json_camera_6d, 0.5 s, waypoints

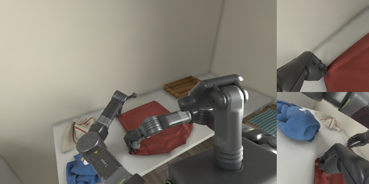R -30 292 797, 5 86 52, -86 -23 46, 0, tips 15 38 125, 22 51 126, 4 50 125, -13 47 122, -28 49 109. L -129 151 1033, 5 86 51, 48 43 -77, 0, tips 15 -40 126, 22 -53 126, 2 -48 124, -13 -47 122, -27 -49 109. Base. Camera 675, -5 -86 -51
{"right": {"position": [-0.030, 0.292, 0.797], "rotation": [-0.515, 0.463, -0.721, -0.856, -0.232, 0.462], "gripper": 0.000, "thumb": [0.015, 0.038, 0.125], "index": [0.022, 0.051, 0.126], "middle": [0.004, 0.050, 0.125], "ring": [-0.013, 0.047, 0.122], "little": [-0.028, 0.049, 0.109]}, "left": {"position": [-0.129, 0.151, 1.033], "rotation": [0.878, -0.284, 0.386, 0.477, 0.429, -0.767], "gripper": 0.000, "thumb": [0.015, -0.040, 0.126], "index": [0.022, -0.053, 0.126], "middle": [0.002, -0.048, 0.124], "ring": [-0.013, -0.047, 0.122], "little": [-0.027, -0.049, 0.109]}, "base": [0.000, 0.000, 0.000]}

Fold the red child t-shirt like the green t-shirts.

{"right": {"position": [-0.028, 0.284, 0.794], "rotation": [-0.516, 0.441, -0.735, -0.856, -0.238, 0.458], "gripper": 0.000, "thumb": [0.020, 0.078, 0.104], "index": [0.018, 0.029, 0.115], "middle": [0.005, 0.041, 0.120], "ring": [-0.013, 0.048, 0.122], "little": [-0.028, 0.050, 0.109]}, "left": {"position": [-0.129, 0.145, 1.030], "rotation": [0.874, -0.272, 0.402, 0.484, 0.424, -0.765], "gripper": 0.000, "thumb": [0.020, -0.081, 0.104], "index": [0.018, -0.028, 0.114], "middle": [0.005, -0.040, 0.120], "ring": [-0.013, -0.047, 0.122], "little": [-0.028, -0.049, 0.109]}, "base": [0.000, 0.000, 0.000]}
